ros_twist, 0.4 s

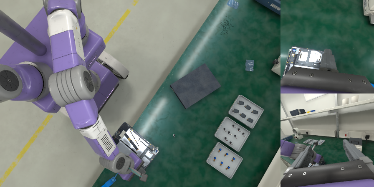R 464 -340 295, 86 50 -9, 50 -86 4, 94. L 589 -177 48, 57 -4 -82, -7 -100 0, 0. Camera 470 -9 932, -9 12 -99, 82 57 0

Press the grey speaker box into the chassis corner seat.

right_twist: {linear: {x: 0.000, y: 0.000, z: 0.000}, angular: {x: 0.00, y: 0.00, z: 0.00}}
right_gripper: {position: 0.094}
left_twist: {linear: {x: 0.003, y: 0.001, z: -0.027}, angular: {x: 0.00, y: 0.00, z: 0.00}}
left_gripper: {position: 0.000}
